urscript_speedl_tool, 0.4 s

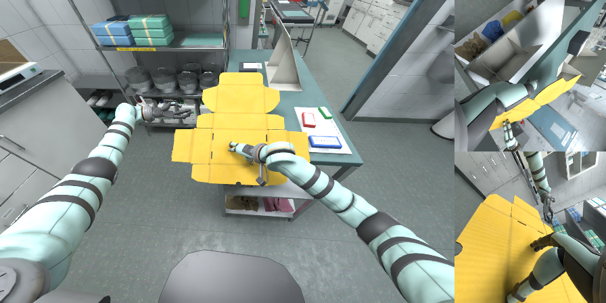R 46 472 355, -4 92 40, -81 -26 52, 81, tips 12 -12 102, 18 89 104, 3 90 105. L -194 358 532, 86 -50 10, -47 -85 -23, 8, tips 47 -69 70, 18 -89 104, 3 -90 105. Base. Camera 1344, -1 78 63, 100 2 0

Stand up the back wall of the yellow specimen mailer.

speedl(in_tool([-0.001, 0.000, 0.000, -0.14, -0.08, -0.02]), a=5) # right
rq_move(20) # right
set_thumb([0.003, 0.004, 0.002]) # right
set_index([0.000, 0.000, 0.000]) # right
set_middle([0.003, 0.001, 0.002]) # right
speedl(in_tool([-0.006, -0.093, 0.163, 0.01, 0.03, -0.01]), a=5) # left
rq_move(227) # left
set_thumb([0.000, 0.000, 0.000]) # left
set_index([0.000, 0.000, 0.000]) # left
set_middle([0.000, 0.000, 0.000]) # left
set_base([0.000, 0.000, 0.000])
